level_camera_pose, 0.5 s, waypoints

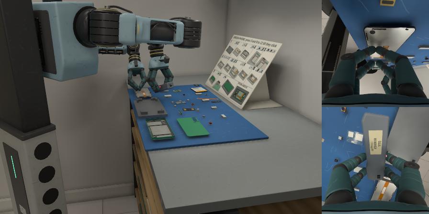R -2 328 1189, 13 97 -21, -87 1 -50, 31, tips 19 -24 130, 19 24 131, -19 27 131, -19 -24 130. L -115 359 1310, 13 77 -63, 98 -1 20, 0, tips 18 8 130, 19 -6 129, -19 -8 130, -19 9 131. Base. Camera 401, 0 33 94, 100 1 0
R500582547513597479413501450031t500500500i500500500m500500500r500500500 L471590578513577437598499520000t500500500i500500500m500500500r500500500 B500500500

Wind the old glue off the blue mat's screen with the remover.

R500582547513597478413500450017t501519494i498467484m498470489r498532486 L471591577513577437598500520002t501502501i500498501m500501501
